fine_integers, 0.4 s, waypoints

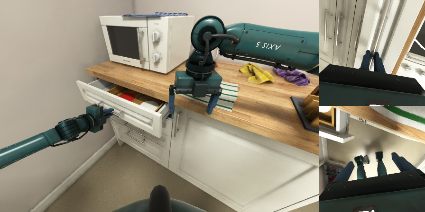R 405 -98 188, 0 0 -100, 0 -100 0, 110. L 570 249 36, 87 -32 -37, 34 -15 93, 13. Base. Head 0 38. Camera 116 0 430, 79 0 -62, 0 -100 0
40545,-9808,18846,-31401,7,30,11000,56988,24930,3557,16884,11456,8110,1261,0,0,0,24,6631

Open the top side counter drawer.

40479,-9805,18889,-31409,6,5,11000,44677,32028,3766,16930,11472,7953,29,-20,8,5,31,6630
